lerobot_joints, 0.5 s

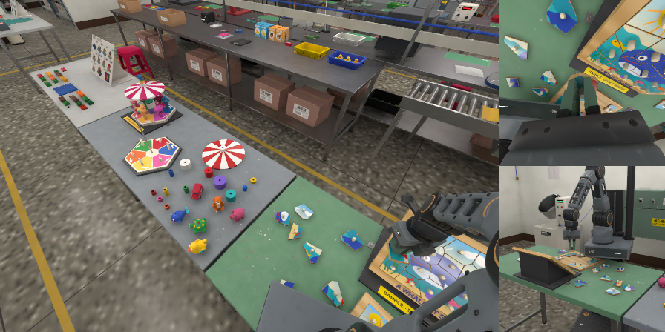R joints 19 11 128 0 41 -41, 384 -111 193, 0 0 -100, 36 -93 0, 11. Torso joints 548. Base. Camera 14 197 776, 63 26 -74, 38 -92 0
{"j1.pos": 19.0, "j2.pos": 10.9, "j3.pos": 128.4, "j4.pos": 0.4, "j5.pos": 40.6, "j6.pos": -40.6, "grip.pos": 12, "t1.pos": 548.4, "forward.pos": 0.0, "left.pos": 0.0, "turn_left.pos": 0.0}

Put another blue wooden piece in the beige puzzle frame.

{"j1.pos": 40.1, "j2.pos": 2.3, "j3.pos": 139.6, "j4.pos": 0.1, "j5.pos": 38.2, "j6.pos": -76.5, "grip.pos": 0, "t1.pos": 548.4, "forward.pos": 0.0, "left.pos": 0.0, "turn_left.pos": 0.0}
